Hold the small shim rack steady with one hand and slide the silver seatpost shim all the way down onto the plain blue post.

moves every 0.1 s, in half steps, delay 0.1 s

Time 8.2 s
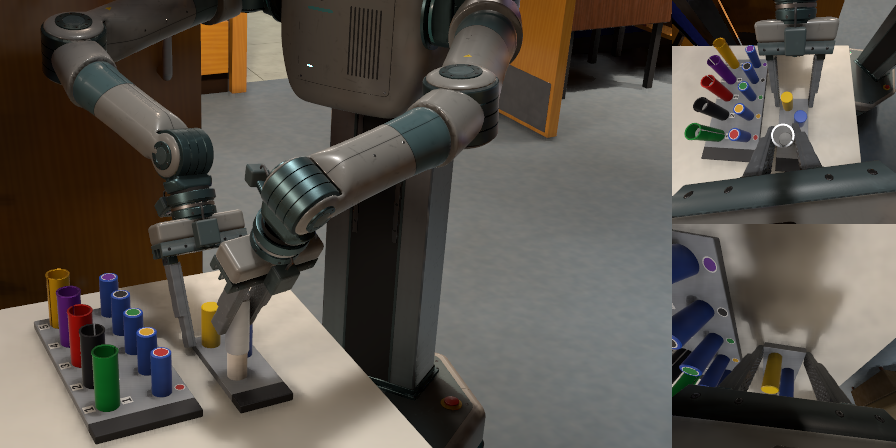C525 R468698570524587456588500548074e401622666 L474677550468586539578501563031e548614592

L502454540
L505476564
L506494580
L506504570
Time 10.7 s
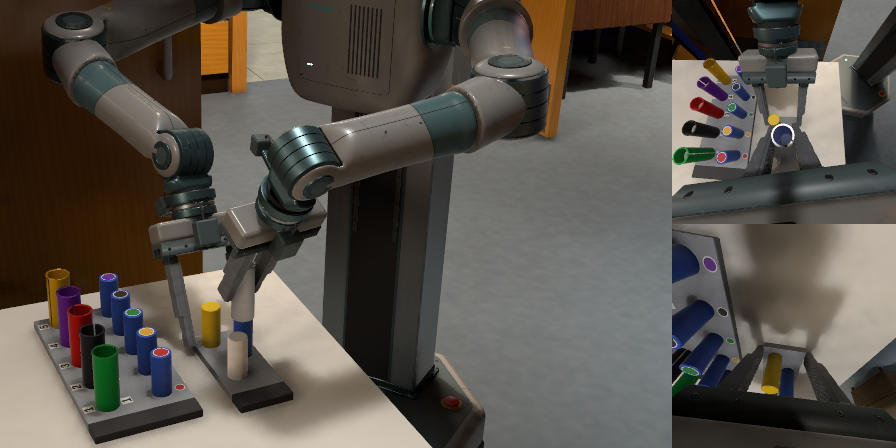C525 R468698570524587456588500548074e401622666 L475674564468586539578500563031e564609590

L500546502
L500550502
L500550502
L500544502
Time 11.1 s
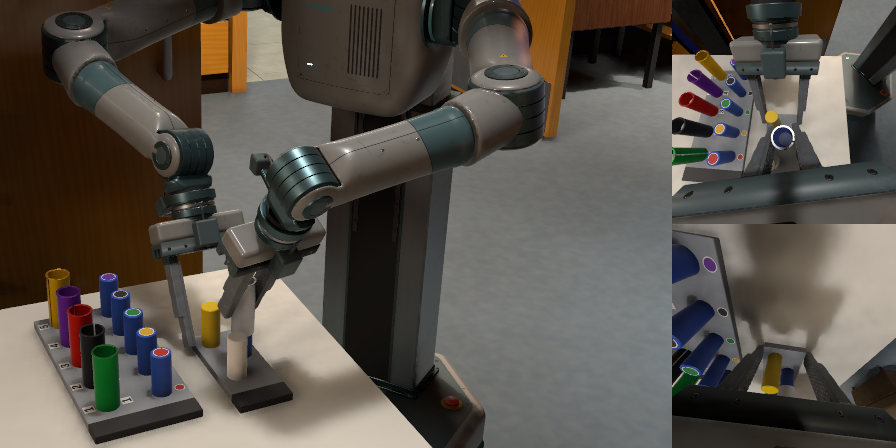C525 R468698570524587456588500548074e401622666 L475682564468586539578500563031e563613590

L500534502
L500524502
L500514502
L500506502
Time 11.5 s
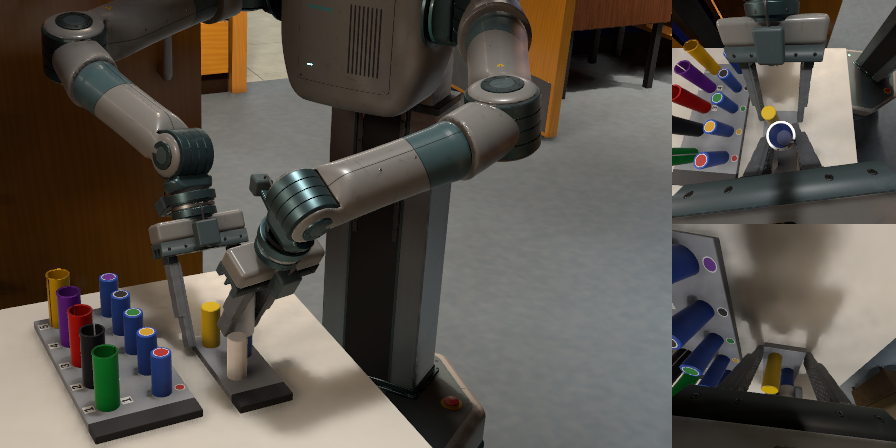C525 R468698570524587456588500548074e401622666 L475688564468586539578501563031e563617591

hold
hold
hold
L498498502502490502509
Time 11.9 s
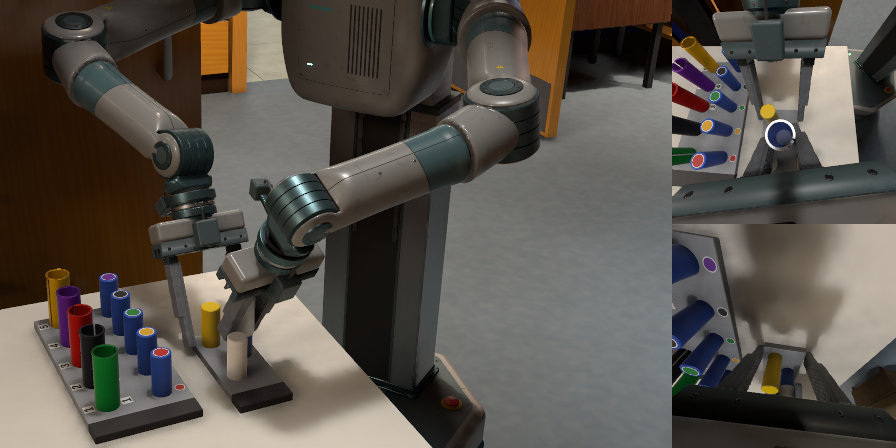C525 R468698570524587456588500548074e401622666 L475689564468586539578501563031e563618591

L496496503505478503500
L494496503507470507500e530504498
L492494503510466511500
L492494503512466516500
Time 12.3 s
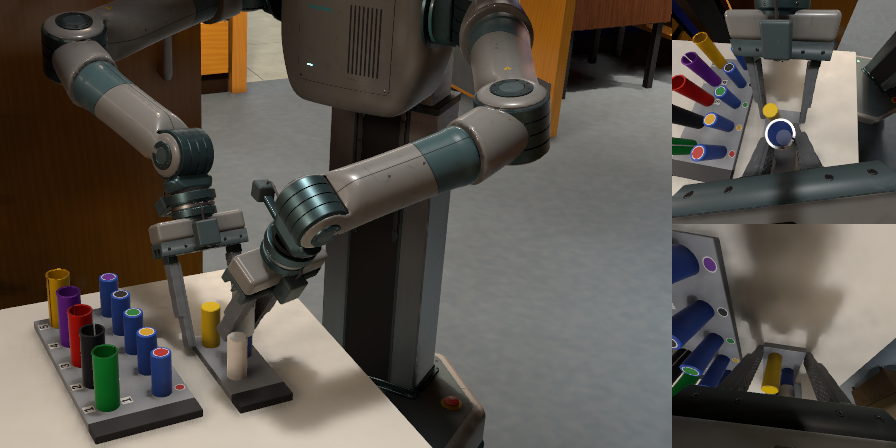C525 R468698570524587456588500548074e401622666 L474689564462585537570500571031e566618591

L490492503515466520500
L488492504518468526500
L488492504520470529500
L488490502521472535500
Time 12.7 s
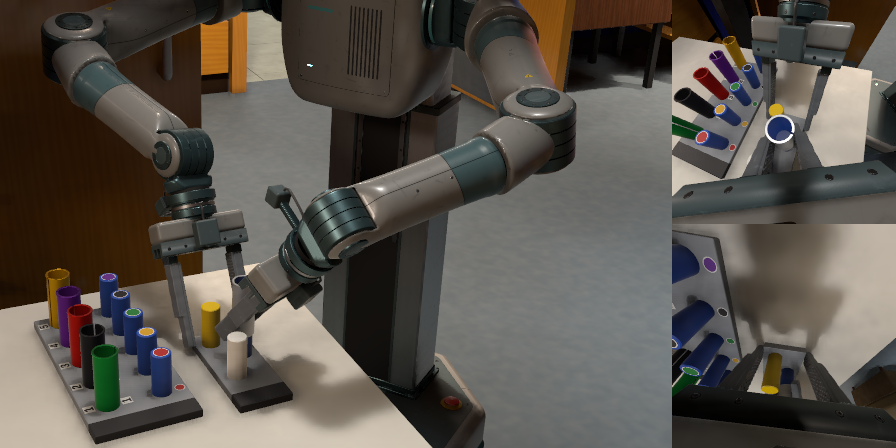C525 R468698570524587456588500548074e401622666 L473689564449578535558501582031e575621591

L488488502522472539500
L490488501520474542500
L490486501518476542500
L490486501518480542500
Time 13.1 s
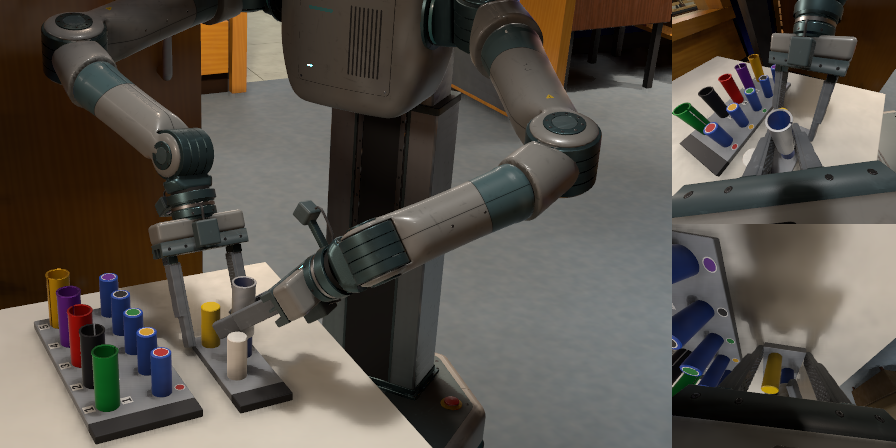C525 R468698570524587456588500548074e401622666 L471687564427559534543501590031e585630593

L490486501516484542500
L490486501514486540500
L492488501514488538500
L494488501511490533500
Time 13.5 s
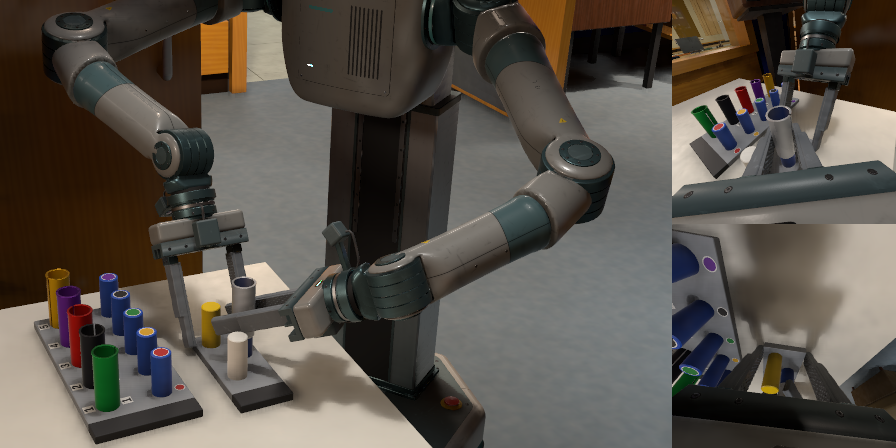C525 R468698570524587456588500548074e401622666 L470686564413538531534501594031e591641597

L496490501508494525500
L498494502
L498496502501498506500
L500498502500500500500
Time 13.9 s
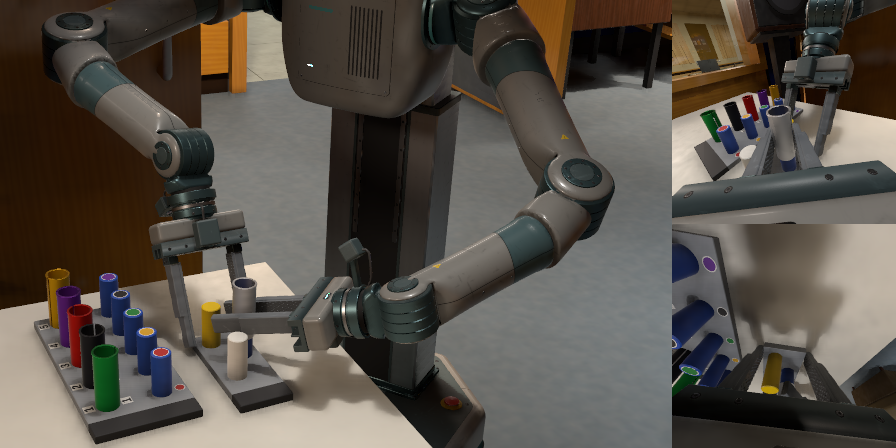C525 R468698570524587456588500548074e401622666 L469684564408525530531501595031e593649600

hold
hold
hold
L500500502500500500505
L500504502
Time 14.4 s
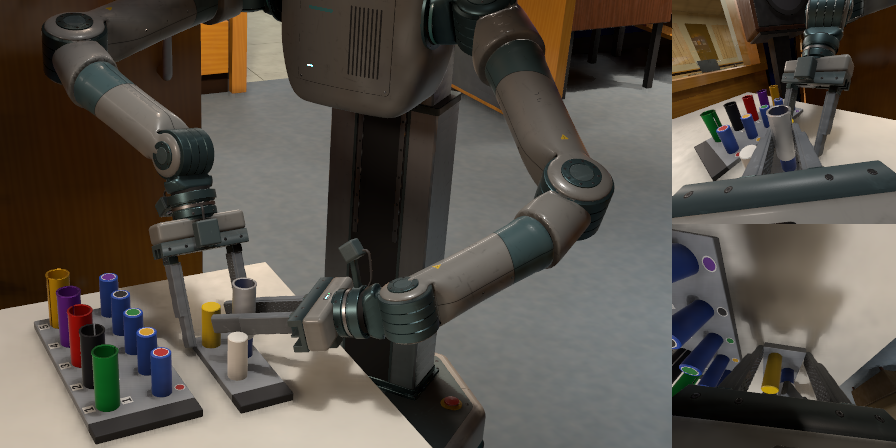C525 R468698570524587456588500548074e401622666 L469685564408525530531501595031e593649600

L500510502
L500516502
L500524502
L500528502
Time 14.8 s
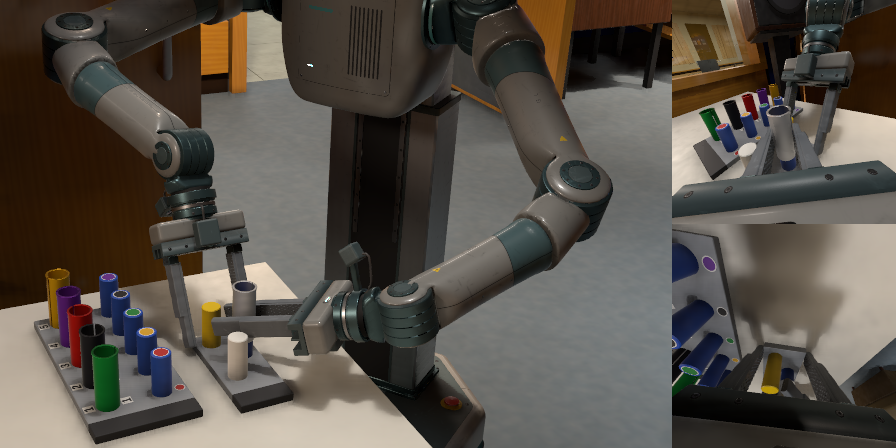C525 R468698570524587456588500548074e401622666 L469686564408525530531501595031e592650601

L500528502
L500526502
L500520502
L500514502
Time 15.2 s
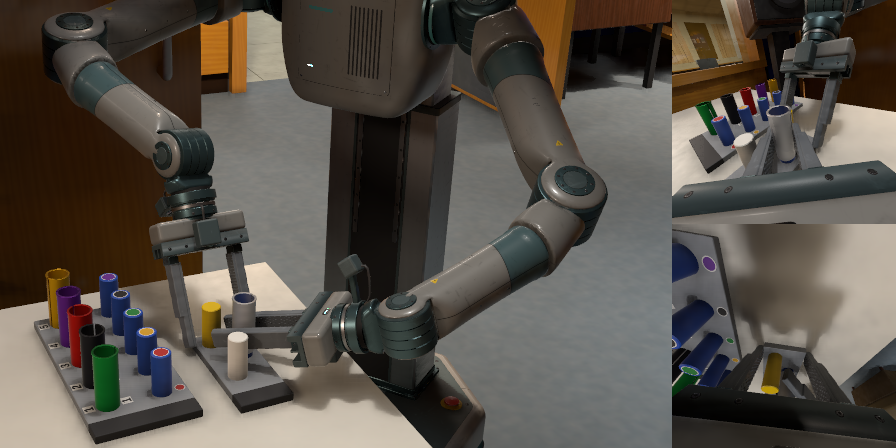C525 R468698570524587456588500548074e401622666 L469691564408525530531500595031e591653601

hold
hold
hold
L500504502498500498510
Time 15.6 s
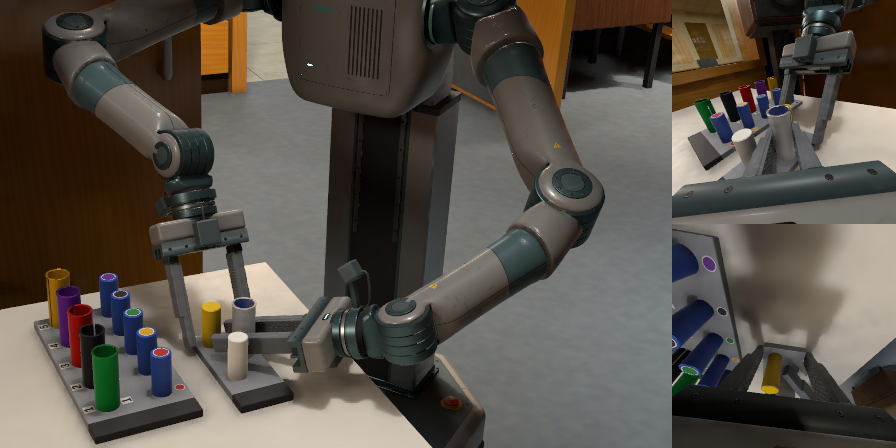C525 R468698570524587456588500548074e401622666 L469692564408525530531501595031e590653602

L500504502498500498506
hold
hold
L507488503
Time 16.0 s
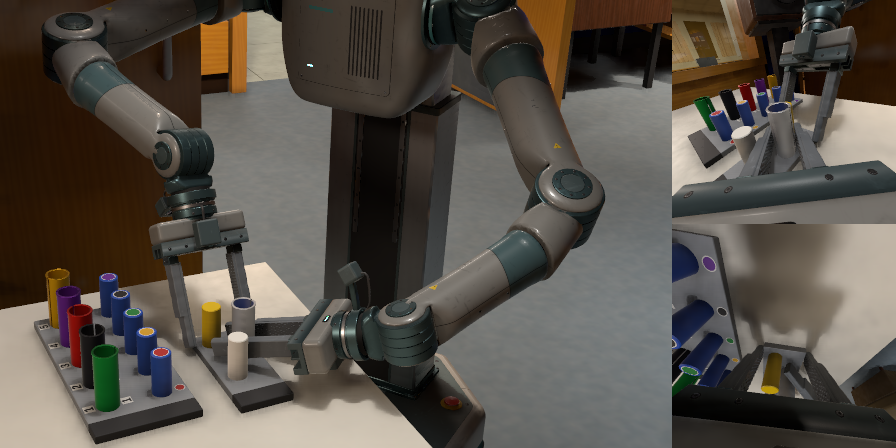C525 R468698570524587456588500548074e401622666 L469693563408526530531501595037e590654602

L522478497e512486496
L545460489500500500504e530474496
L568444480e544464498
R499498504500500500517 L579426476500500500514e552458498
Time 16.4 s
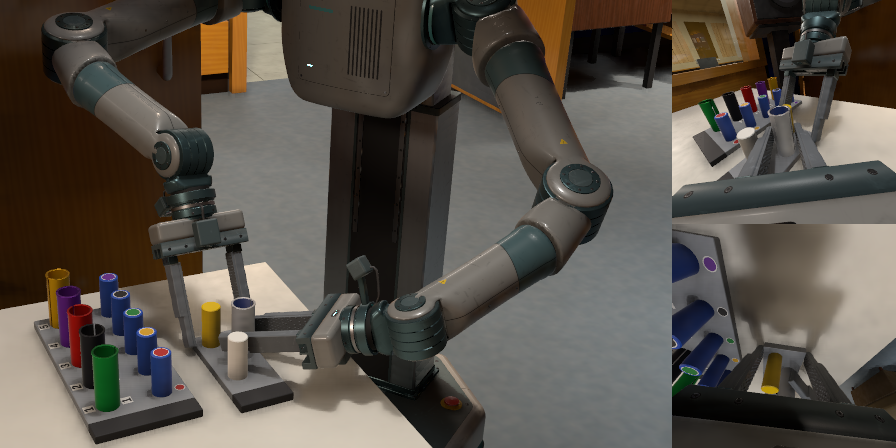C525 R468698570524587456588500548074e401622666 L474690562408526529531501595041e593652601

L584414478e557452500
L580406478500500502512e552450498
R500496502 L574404481
R499480506 L564414483500500500506
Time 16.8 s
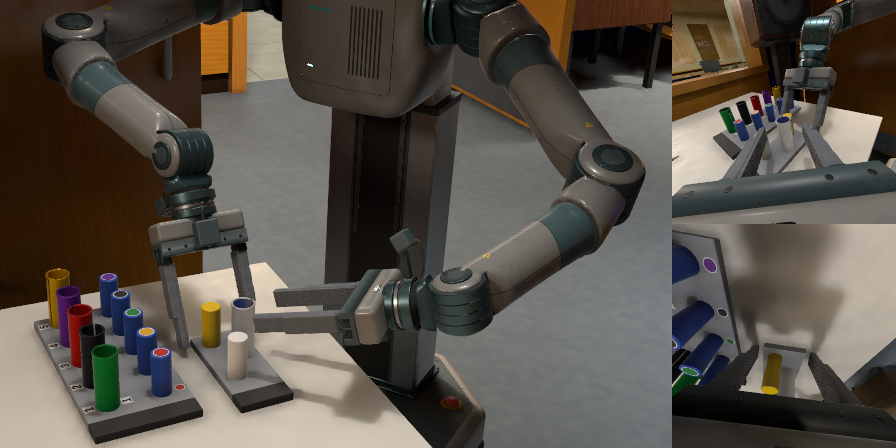C525 R468698570524587456588500548091e401622666 L487677558408526529530501595064e603644602

R494454511 L553428486
R484424529500502500505 L535448493
R473402548 L520468497
R465394566500500498505e440430543
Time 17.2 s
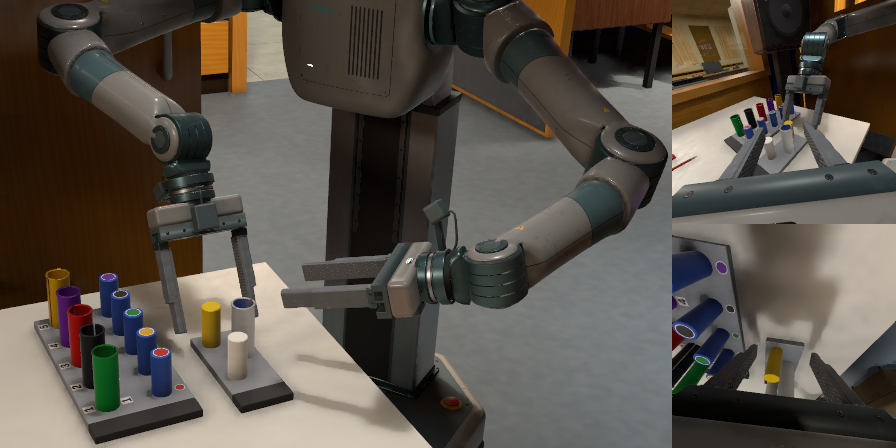C525 R467691572524587456588500548096e399619667 L495666555408526529530501595070e610637602

R461398576e435434554
R462412574
R469428563
R478450546
